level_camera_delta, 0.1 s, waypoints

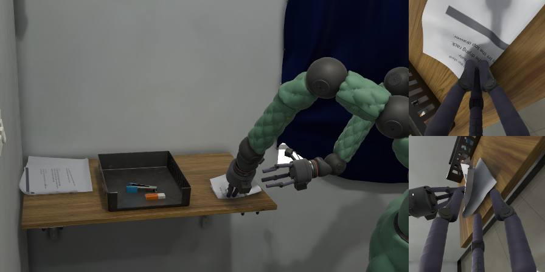R 241 709 1782, -96 17 -20, -9 49 87, 44. L 118 723 1684, -17 81 57, 95 29 -13, 9. Camera 1591, 1 30 95, 100 -4 0

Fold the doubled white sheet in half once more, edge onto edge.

R499500499500500500500 L500495500499500500501
